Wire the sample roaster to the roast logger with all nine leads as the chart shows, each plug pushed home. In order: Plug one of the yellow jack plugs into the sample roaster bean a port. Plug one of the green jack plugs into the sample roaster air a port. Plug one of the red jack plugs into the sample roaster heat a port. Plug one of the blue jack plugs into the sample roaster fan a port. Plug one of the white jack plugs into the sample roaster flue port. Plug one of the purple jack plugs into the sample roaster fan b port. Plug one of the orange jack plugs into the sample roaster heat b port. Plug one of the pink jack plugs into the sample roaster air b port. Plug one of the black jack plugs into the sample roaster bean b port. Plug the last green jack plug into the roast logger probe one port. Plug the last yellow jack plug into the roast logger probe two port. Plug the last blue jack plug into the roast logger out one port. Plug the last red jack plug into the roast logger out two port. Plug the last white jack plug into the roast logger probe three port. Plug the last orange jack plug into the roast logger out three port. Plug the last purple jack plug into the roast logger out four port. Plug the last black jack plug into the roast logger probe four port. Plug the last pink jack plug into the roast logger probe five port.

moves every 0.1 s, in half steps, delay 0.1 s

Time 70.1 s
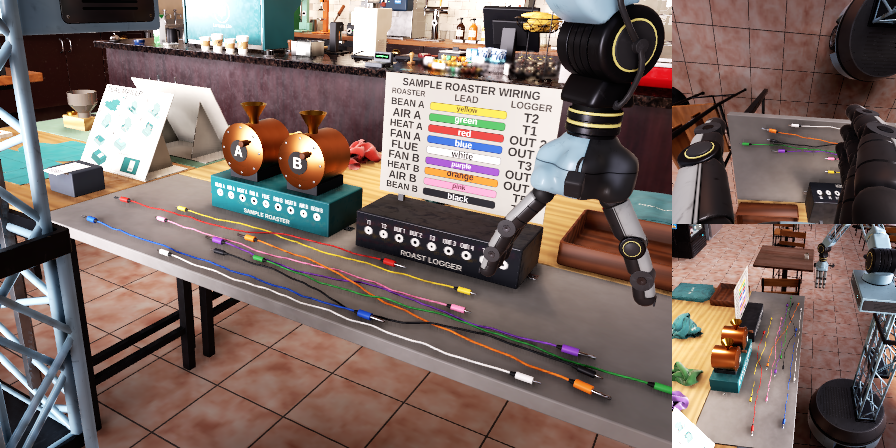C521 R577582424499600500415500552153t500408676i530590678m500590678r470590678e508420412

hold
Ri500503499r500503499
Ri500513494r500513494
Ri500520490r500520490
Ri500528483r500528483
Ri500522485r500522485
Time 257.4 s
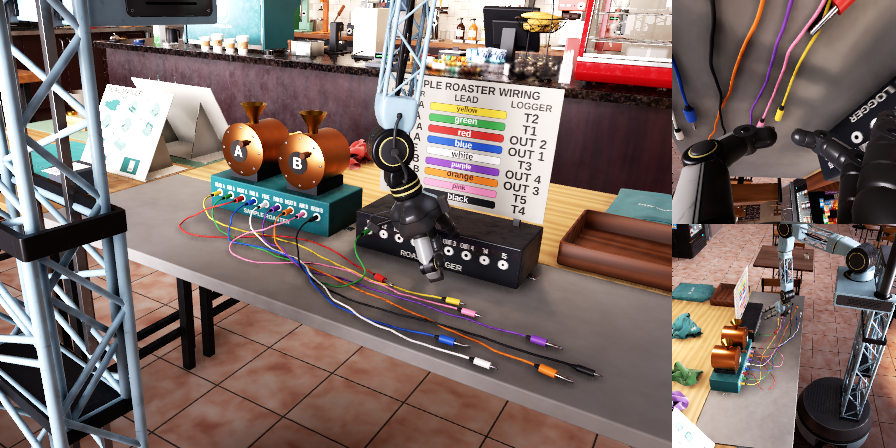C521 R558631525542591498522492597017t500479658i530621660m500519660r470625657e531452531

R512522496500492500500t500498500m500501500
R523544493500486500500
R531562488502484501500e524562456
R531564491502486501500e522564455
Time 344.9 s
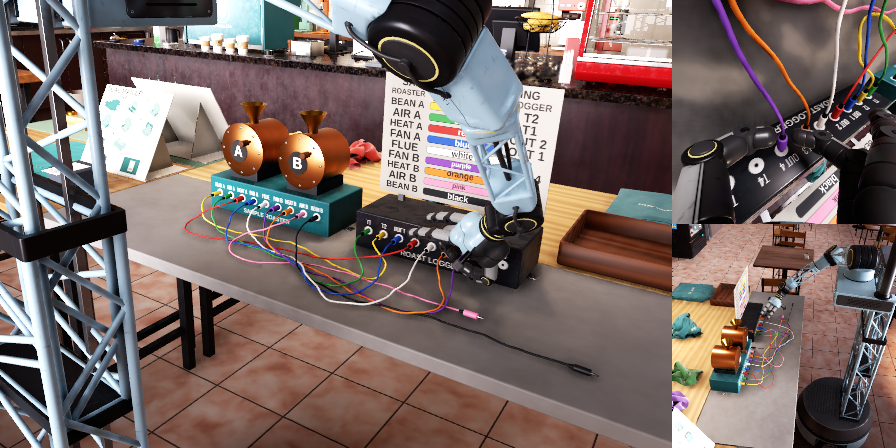C521 R571637548481572567431442543017t500479658i530615665m500519661r470614665e529509437

Rt500502500i500505496m500497499r500506495
Rt500505500i500502498m500494499
Rm500495500
Rt500504500m500495500
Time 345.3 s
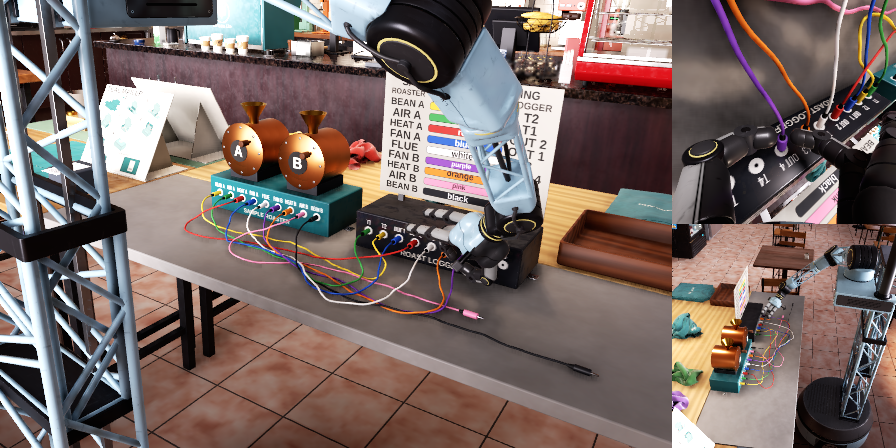C521 R571637548481572567431442543015t500480658i530624658m500517660r470623658e529509437

Rt500504500m500495500
Rt500499500m500495500
Rt500501499i500500501m500496498
Rt500507495i500495505m500488492r500496504
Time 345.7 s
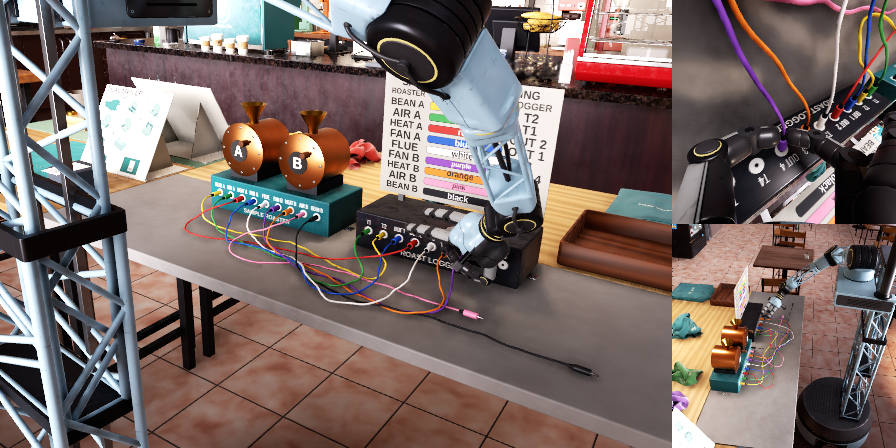C521 R571637548481572567431442543005t500484658i530625657m500512661r470624657e529509437

Rt500514492i500493506m500480486r500493506
Rt500516490i500491508m500477483r500493506
R502500501t500517490i500492507m500475483r500492506
R506498506t500517490i500492506m500474482r500492506
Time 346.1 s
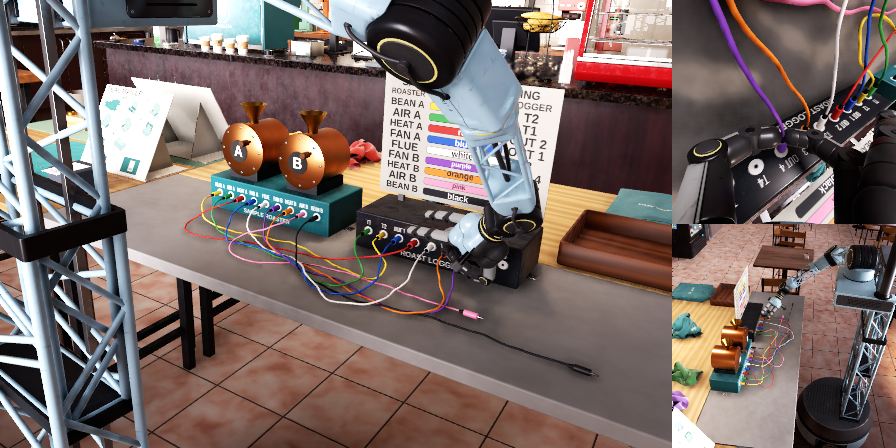C521 R571637548481572567431442543002t500485657i530618663m500510659r470619662e529509437

R509496512t500517489i500493505m500474481r500492506
R513496517i500495503r500492505
R515496521i500499501m500473481r500492505
R520496526r500492505
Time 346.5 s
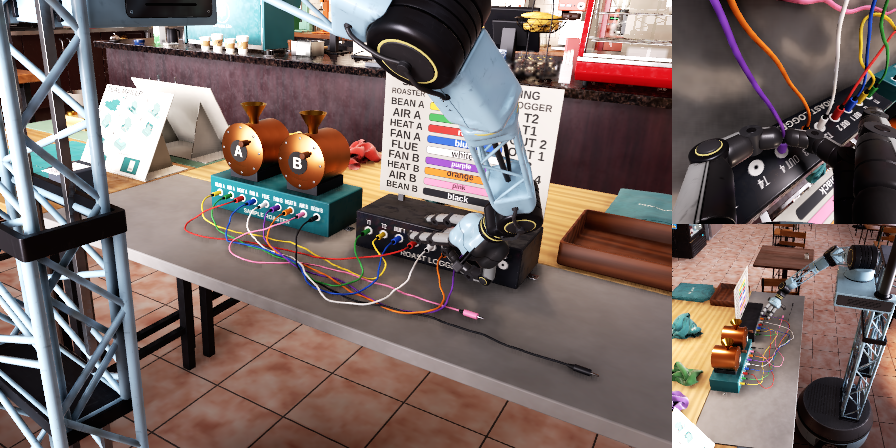C521 R571638549481572566431442543000t500486657i530607671m500510659r470610669e529509438

R518496525r500492505
hold
R512494514
R512494514
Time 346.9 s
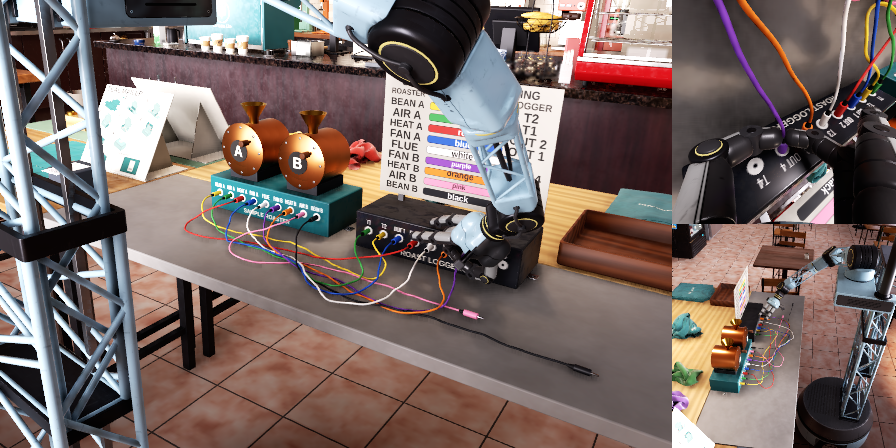C521 R572638551481572567431442543000t500486657i530606671m500510659r470600674e530510440

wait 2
R508494507t500514491i500503498m500476484r500502499
R503494502t500506496i500505496m500488492r500512493
R503494499t500496500i500511492m500503499r500515490
Rt500493501i500511492m500509501r500521485
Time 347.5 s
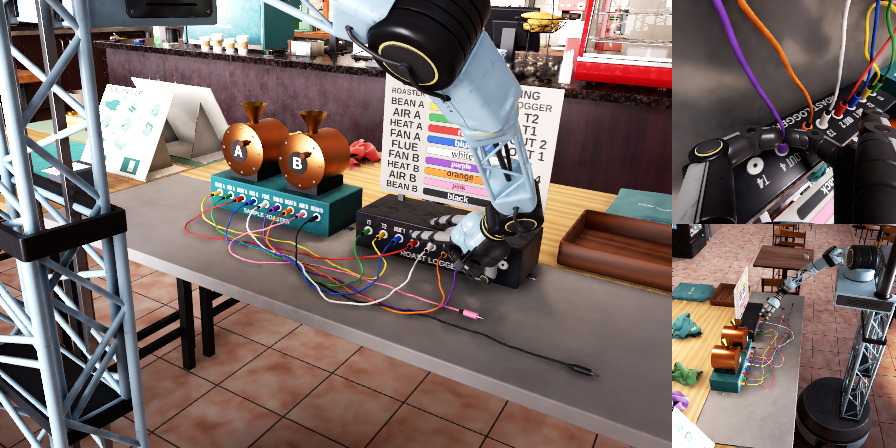C521 R572638551481572567431442543000t500486657i530608671m500510659r470602673e530510439

Rt500493501m500510501r500516487
R501496498t500494501m500509501
R499492490t500497501i500505496m500503501
R501482479t500499500i500505495r500505496
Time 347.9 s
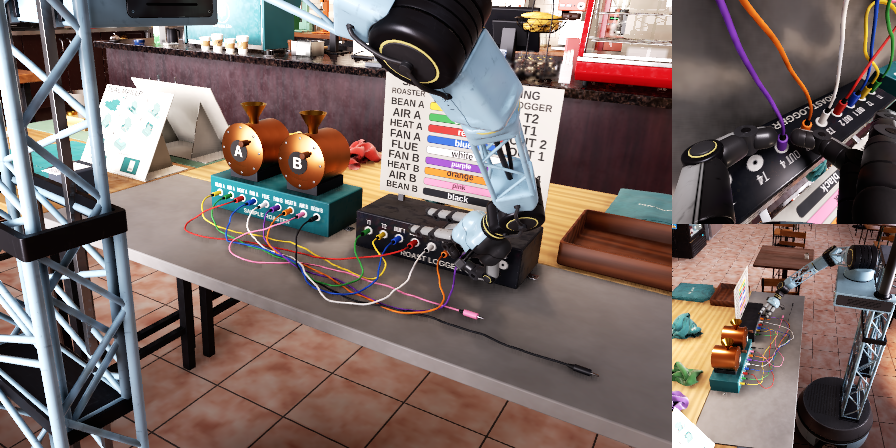C521 R573637551481572567431442543017t500479658i530618663m500519660r470621660e530509439

R500470461i500505495m500499500r500505496
R502462443500502500500t500501500i500505496
R513468424498516496500i500503497
R526480413495530492500
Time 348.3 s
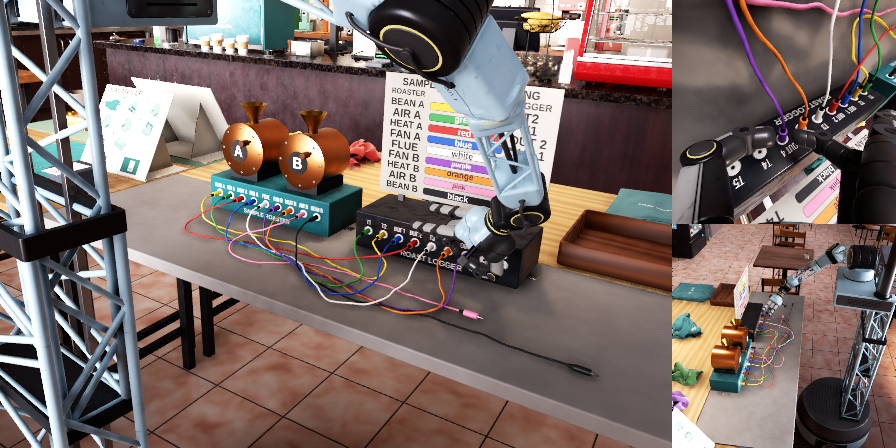C521 R573632544482572567431442543018t500478658i530619662m500520660r470624658e529504432

R531490409489542491500i500505496
R532492415487550490500i500503497
R530494422486552489500i500506494
R526496429485552491500
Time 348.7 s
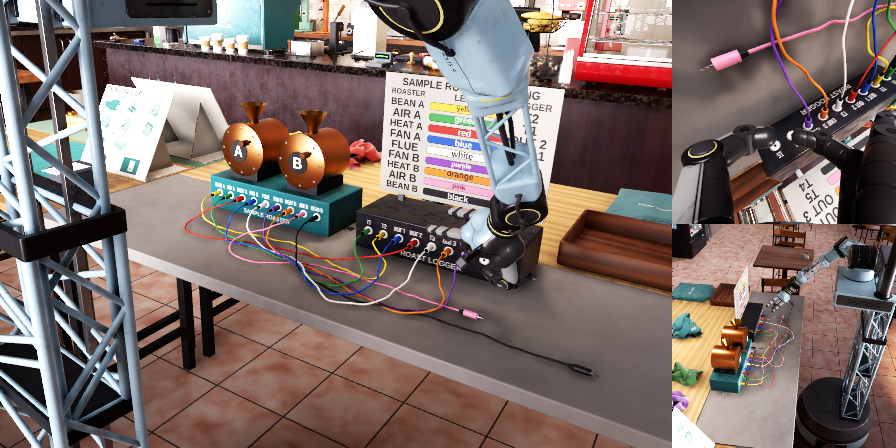C521 R579629526504577564442449564018t500479658i530620661m500519660r470625657e526492419

R526496434484552492500i500503497
R528496438483552494500i500506495
R528498438481552496500
R527498439480554498500
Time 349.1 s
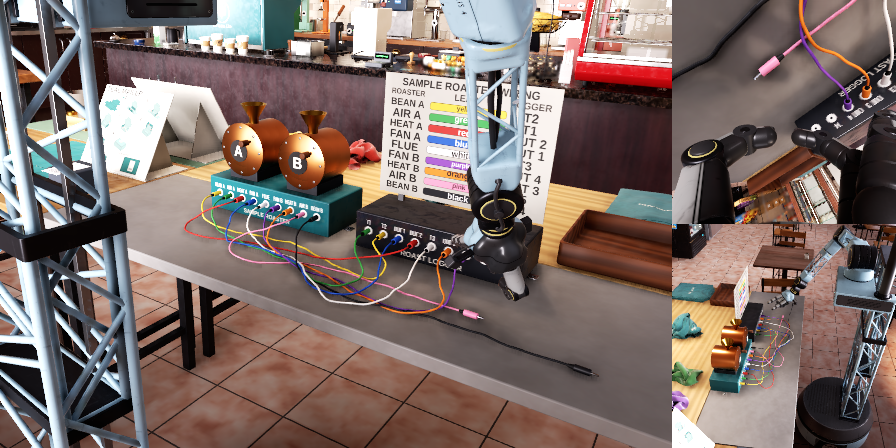C521 R585628512529582550467460585017t500479658i530619662m500519660r470625657e531475424

R526500441479554499500e540430612
R528502442481554500500e535446617
R530502439480554502500e530456621
R531504437481552505500e527462630
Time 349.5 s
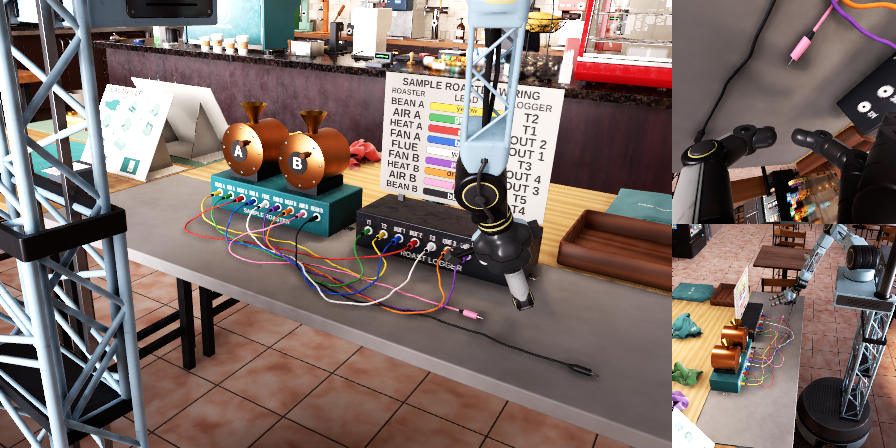C521 R591628498543586526502470595017t500479658i530625657m500519660r470625657e538461442

R533504433480552507500e521466636
R535506430480552509500e516478640
R536506428483550509500
R537506431485544510500
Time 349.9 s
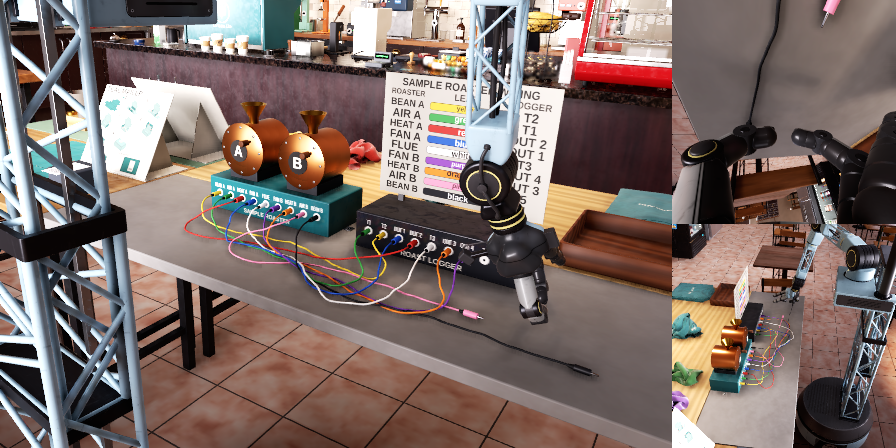C521 R597629483544590500537482591017t500479658i530625657m500519660r470625657e543455464

R530506441489534507500
R524504461492522505500
R511504478495512504500
hold
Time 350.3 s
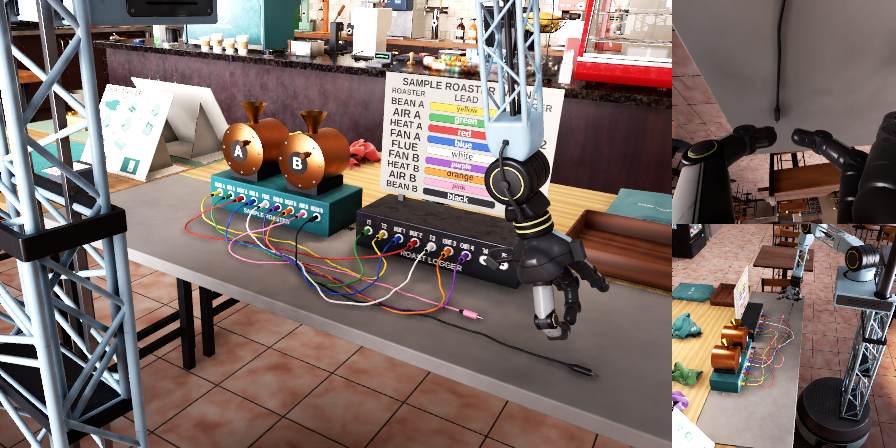C521 R603630470538591483558490581017t500479658i530625657m500519660r470625657e543456482

hold
hold
hold
R500500500
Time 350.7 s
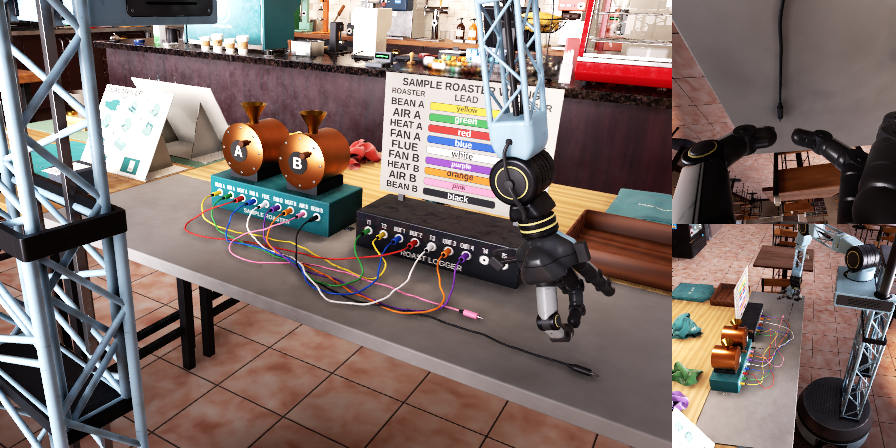C521 R604631470537591482560492579017t500479658i530625657m500519660r470625657e543457487

hold
hold
R505522496500498500500
R512546491
R515566486501496498500
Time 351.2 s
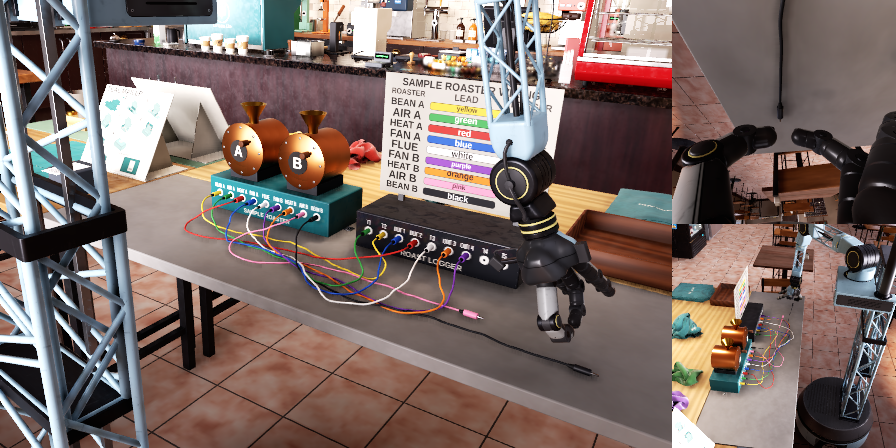C521 R604631470537591482560492580017t500479658i530625657m500519660r470625657e543458487

R520566486499496497500
R513552487e500558484
R508534495e500540488
R502516497
